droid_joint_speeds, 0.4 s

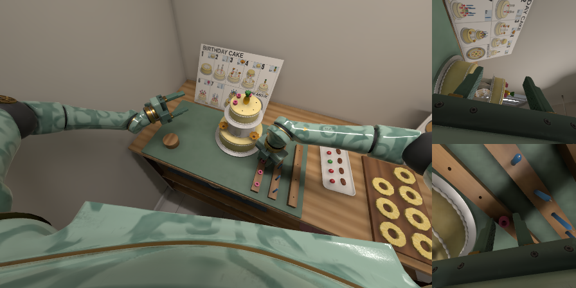R joints 74 36 -103 100 -135 81 -88, 411 -162 48, -1 0 -100, -72 -70 0, 32. L joints 78 50 -121 80 -102 -54 120, 569 206 195, 63 -78 1, 0 1 100, 72. Torso joints 411. Base. Camera 112 9 614, 53 7 -84, 12 -99 0

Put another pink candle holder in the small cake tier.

[-0.01, -0.01, 0.00, -0.02, 0.00, -0.01, 0.00, 0.87, 0.00, 0.00, 0.00, 0.00, 0.00, 0.00, 0.00, 0.34, 0.000, 0.000, 0.000, 0.000]
